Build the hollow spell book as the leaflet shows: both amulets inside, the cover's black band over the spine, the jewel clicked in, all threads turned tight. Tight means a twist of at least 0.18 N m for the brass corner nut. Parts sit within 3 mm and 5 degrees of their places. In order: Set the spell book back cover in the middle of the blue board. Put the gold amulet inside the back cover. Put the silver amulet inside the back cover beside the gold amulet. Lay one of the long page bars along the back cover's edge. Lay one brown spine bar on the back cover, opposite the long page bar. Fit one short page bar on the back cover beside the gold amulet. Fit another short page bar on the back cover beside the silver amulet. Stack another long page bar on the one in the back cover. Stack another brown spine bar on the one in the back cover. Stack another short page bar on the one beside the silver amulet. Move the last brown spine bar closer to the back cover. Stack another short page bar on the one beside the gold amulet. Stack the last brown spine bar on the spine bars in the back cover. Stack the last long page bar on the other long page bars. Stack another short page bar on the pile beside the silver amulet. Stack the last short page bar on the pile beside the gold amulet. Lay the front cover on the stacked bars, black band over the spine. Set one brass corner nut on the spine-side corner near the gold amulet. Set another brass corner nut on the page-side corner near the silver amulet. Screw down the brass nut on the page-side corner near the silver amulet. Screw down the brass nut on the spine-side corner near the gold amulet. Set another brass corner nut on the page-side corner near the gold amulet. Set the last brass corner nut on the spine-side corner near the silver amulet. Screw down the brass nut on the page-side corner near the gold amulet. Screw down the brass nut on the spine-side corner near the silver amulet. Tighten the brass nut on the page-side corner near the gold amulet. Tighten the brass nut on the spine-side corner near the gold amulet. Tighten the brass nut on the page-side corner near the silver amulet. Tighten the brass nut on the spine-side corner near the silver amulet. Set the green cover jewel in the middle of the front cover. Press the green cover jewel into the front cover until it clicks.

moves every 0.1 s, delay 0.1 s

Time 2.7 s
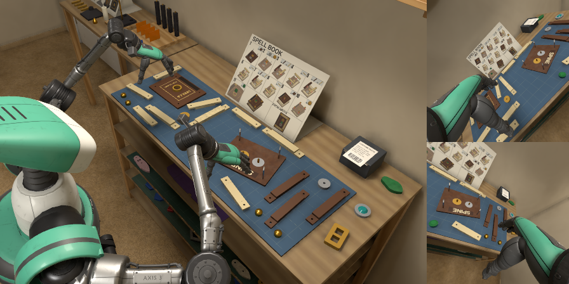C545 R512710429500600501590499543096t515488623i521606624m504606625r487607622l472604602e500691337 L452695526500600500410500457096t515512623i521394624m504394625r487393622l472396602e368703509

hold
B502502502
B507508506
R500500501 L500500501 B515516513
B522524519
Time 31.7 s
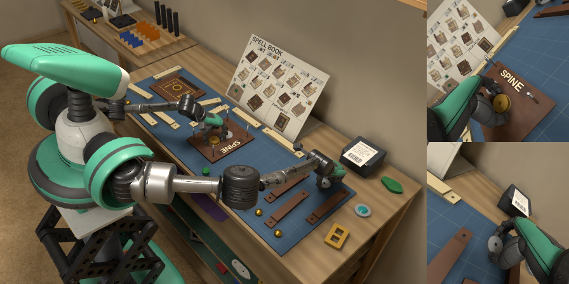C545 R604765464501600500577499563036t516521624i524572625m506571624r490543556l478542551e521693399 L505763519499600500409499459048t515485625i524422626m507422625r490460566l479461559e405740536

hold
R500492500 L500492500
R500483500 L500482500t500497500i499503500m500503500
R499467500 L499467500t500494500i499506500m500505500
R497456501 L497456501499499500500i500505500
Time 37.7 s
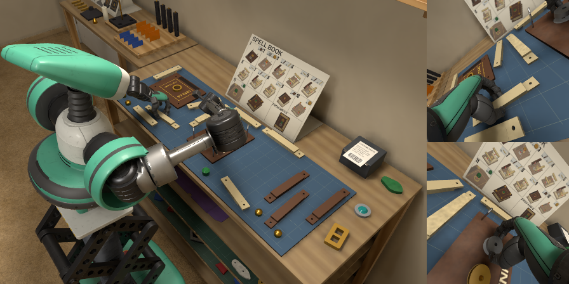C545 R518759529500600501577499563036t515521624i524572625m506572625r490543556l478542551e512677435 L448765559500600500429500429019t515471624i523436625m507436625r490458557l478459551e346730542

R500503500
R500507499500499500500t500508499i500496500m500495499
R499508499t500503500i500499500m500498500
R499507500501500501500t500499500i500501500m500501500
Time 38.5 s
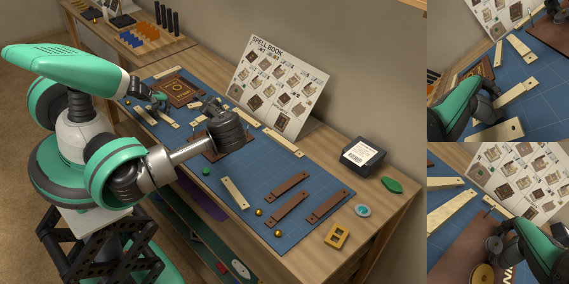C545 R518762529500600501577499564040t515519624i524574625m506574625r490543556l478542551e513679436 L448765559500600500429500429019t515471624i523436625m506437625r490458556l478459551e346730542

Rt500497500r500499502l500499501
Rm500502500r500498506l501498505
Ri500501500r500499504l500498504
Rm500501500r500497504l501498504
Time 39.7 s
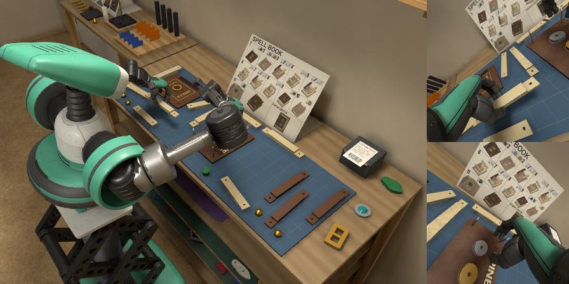C545 R521742526500600501581499559038t515521624i524573625m506574625r490540566l478539559e513669431 L450745557501600500424501435020t515472624i523436625m506437625r490457557l478459551e350726546

R541492459499521500500t500504500i500497500m500497500r500500499l500500499e506492471 L533490487500529500500i500502500r500500501
R543499455499523500500t500499501i500500501m500500501r500500502l500500501e506496471 L535499486500531500500
R543498455499523500500t500499500l500500501e506500473 L535499485500532500500r500500501
R543500455499523500500i500501500r500500501e505502476 L534500484499532500500l500501501
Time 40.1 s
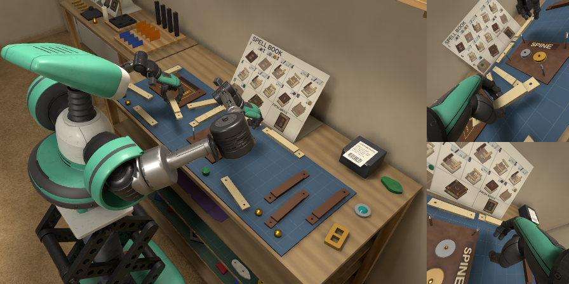C545 R538739508500600501595499532034t515523624i524572626m506572625r490540566l479539559e515666419 L464741552500600500404500473021t514472624i523436625m506436625r490457558l479459552e362728550

R543500456499523500500e503500478 L534500485499532499500t501495499
R543500456499523500500 L534501485500532499500
R543500456499522500500e505511479 L535500485500532499500
R543500456499522499500e505514480 L535500485500532499500
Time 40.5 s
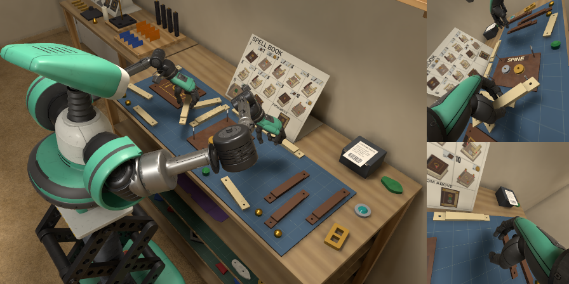C545 R556738489500600500600500498036t515521624i524572625m506573626r490540566l479539560e517667408 L479741545500600500402500520021t515472624i524436625m506436625r490458558l478460553e378730551

R543501455499523499500e503510484 L534500485500532499500
R543500456499523500500e501506488 L533500485500531500500
R543499456499523500500e501506492 L531500486500529500500
R542500456499522499500e503512494 L527502488500525499500
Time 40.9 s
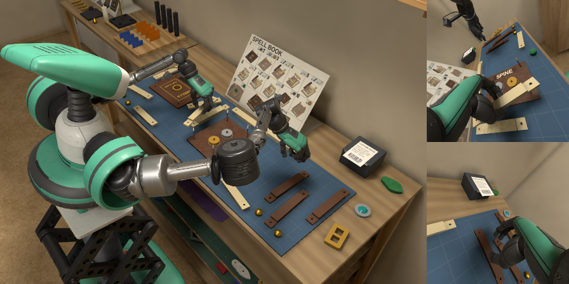C545 R574739469500600500594500465036t515521624i524572625m506573626r490540566l479539560e518671401 L493741538499600499422500562021t515472624i524436625m506436625r490458558l478460553e398727549

R543499456499522499500e503513497 L521503492500520499500
R542500455499523499500e503512504 L512508495500512500500e515498495
R541501458499522499500e502510510 L505509498500505500500e506499495
R535514464500519499500e503514515
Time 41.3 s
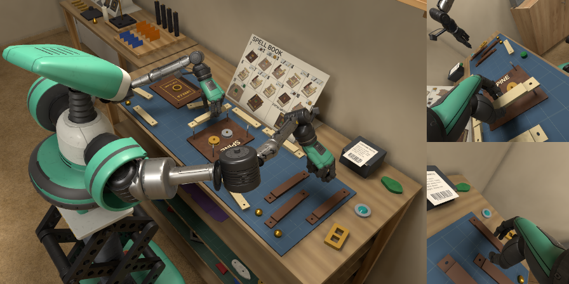C545 R593739450500600499577500436036t515521624i524572625m506573626r490540566l479539560e519676400 L501744535499600499440500580021t515472624i524436625m506436625r490458558l478460553e412723546

R527529472500515499500
R515538484499508499500 L499502500
R506536496
R500527501500500500500
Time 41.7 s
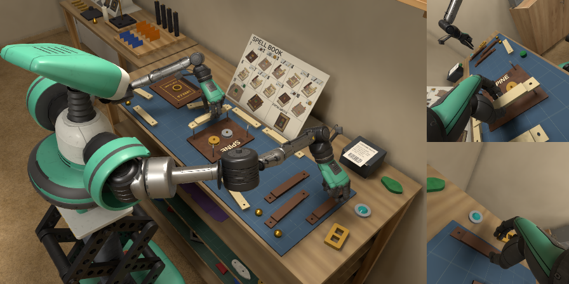C545 R602749440500600499564499423036t515521624i524572625m506573626r490540566l479539560e521684407 L501744535500600499440501580021t515472624i524436625m506436625r490458558l478460553e412723545

R499516501 L499499500
R499507500
hold
hold
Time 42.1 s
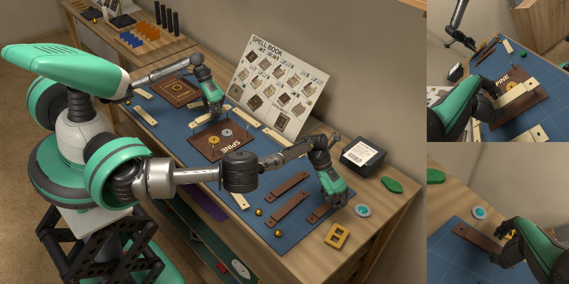C545 R602758440499600499564500423036t515521624i524572625m506573626r490540566l479539560e521688408 L501744535500600499440501580021t515472624i524436625m506436625r490458558l478460553e412724545

hold
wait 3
R500503501501501499500
R500508501 L500500501
R500512501 L501500501
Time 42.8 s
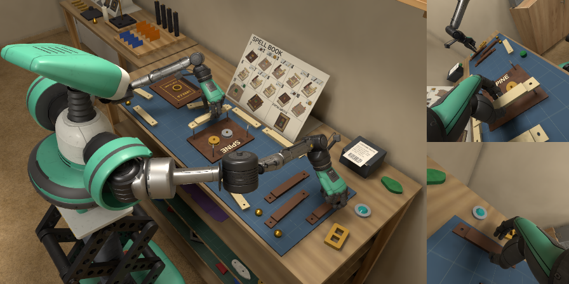C545 R602759440500600500564500423036t515521624i524572625m506573626r490540566l479539560e521688408 L501744535500600499440501580021t515472624i524436625m506436625r490458558l478460553e412724545

R500514500t500503500i500497500m500497500 L501500501
R500512500t500508500i500492500m500494500 L501502500500499500500t499495499
R500508500t500505500i500495500 L500504500
Rt500504500i500495500m500494500
